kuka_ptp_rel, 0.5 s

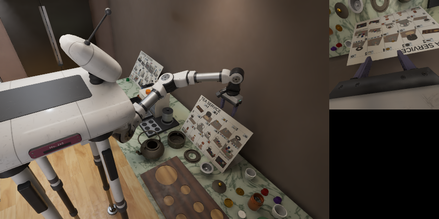R joints -19 113 80 70 75 104 126, 802 -188 323, 7 0 -100, 1 100 0, 72. Torso joints 670. Base. Camera 31 -666 964, 45 64 -62, 84 -55 4

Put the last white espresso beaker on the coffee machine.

PTP_REL {A1 -0.07, A2 -0.03, A3 -0.02, A4 -0.01, A5 0.00, A6 -0.02, A7 0.07}
SET_base({forward 28.0, left -74.3, turn_left 0.01})
